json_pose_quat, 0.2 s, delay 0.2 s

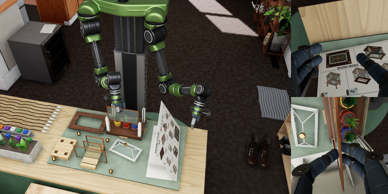R 476 94 1096, -15 21 -97, -99 -1 15, 0, tips 0 -8 144, 12 6 146, -12 6 146. L 436 559 1038, 0 0 -100, 97 -24 0, 59, tips 0 39 145, 12 -38 147, -12 -38 147. Base. Camera 1564 462 2301, -71 -14 -69, -21 98 1
{"right": {"position": [0.476, 0.094, 1.096], "rotation": [0.021, -0.700, 0.702, 0.129], "gripper": 0.000, "thumb": [0.000, -0.008, 0.144], "index": [0.012, 0.006, 0.146], "middle": [-0.012, 0.006, 0.146]}, "left": {"position": [0.436, 0.559, 1.038], "rotation": [0.000, -0.788, -0.616, -0.001], "gripper": 0.059, "thumb": [0.000, 0.039, 0.145], "index": [0.012, -0.038, 0.147], "middle": [-0.012, -0.038, 0.147]}, "base": [0.000, 0.000, 0.000]}

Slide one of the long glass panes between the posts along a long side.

{"right": {"position": [0.477, 0.093, 1.053], "thumb": [0.000, 0.016, 0.129], "index": [0.012, -0.016, 0.134], "middle": [-0.012, -0.014, 0.136]}, "left": {"position": [0.435, 0.559, 1.038], "gripper": 0.060, "thumb": [0.000, 0.038, 0.145], "index": [0.012, -0.037, 0.147]}}
